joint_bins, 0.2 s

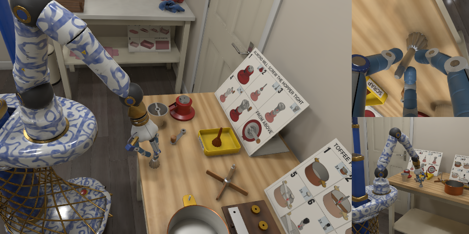R joints 38 15 29 129 -20 21 -122, 472 -84 70, 31 -6 -95, -59 77 -24, 20, tips 0 -20 146, 13 8 146, -16 9 147. Torso joints 539. Base. Camera 504 -674 788, 4 74 -67, 99 4 11

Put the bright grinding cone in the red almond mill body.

128 128 128 128 128 128 128 54 128 129 128 128 128 128 129 128 128 128 128 128 128
